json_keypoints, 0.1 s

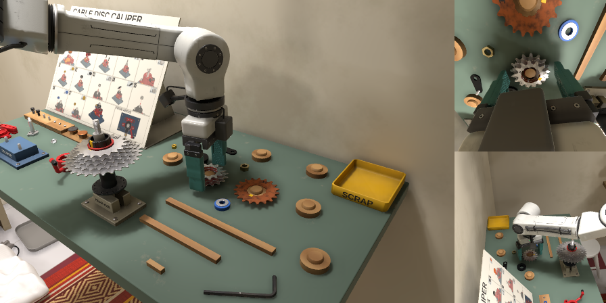R 753 146 21, 0 0 -100, -92 -39 0, 87. Base. Camera 363 -317 395, 60 63 -48, 71 -70 -2
{"arm": {"points": [753.8, 146.2, 140.7, 803.0, 166.7, 20.5, 704.0, 125.1, 20.9]}, "base": [0.0, 0.0, 0.000]}

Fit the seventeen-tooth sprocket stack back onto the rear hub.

{"arm": {"points": [753.9, 146.3, 140.5, 784.7, 158.8, 20.4, 722.4, 133.2, 20.7]}, "base": [0.1, 0.0, 0.000]}
